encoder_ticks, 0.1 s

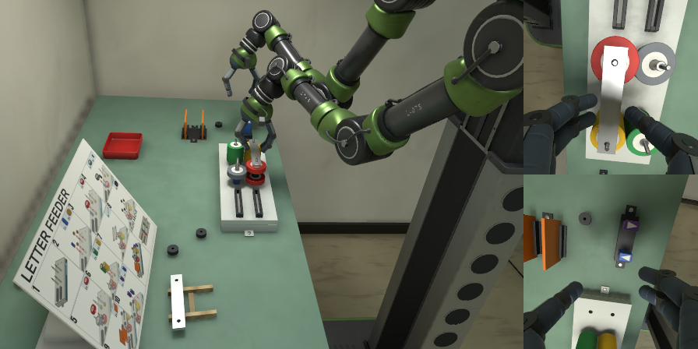R joints 59 20 97 39 -100 119, 402 -622 177, 0 0 -100, -97 -25 0, 62, tips 0 -40 145, 12 39 147, -12 39 147. L joints -67 36 64 -35 -85 -115, 374 -324 136, -4 3 -100, 100 0 -4, 31, tips 0 25 145, 12 -23 146, -12 -23 147. Torso joints 681. Base. Camera 513 773 773, -13 -82 -55, -99 9 9
2717,2273,3151,2489,909,3406,62,0,-40,145,12,39,147,-12,39,147,1283,2456,2777,1649,1079,738,31,0,25,145,12,-23,146,-12,-23,147,681,0,0,2048

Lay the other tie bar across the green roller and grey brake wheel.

2717,2272,3152,2489,909,3407,63,0,-41,146,12,40,147,-12,40,147,1318,2398,2909,1659,1038,674,44,0,31,145,12,-30,146,-12,-30,147,681,0,0,2048
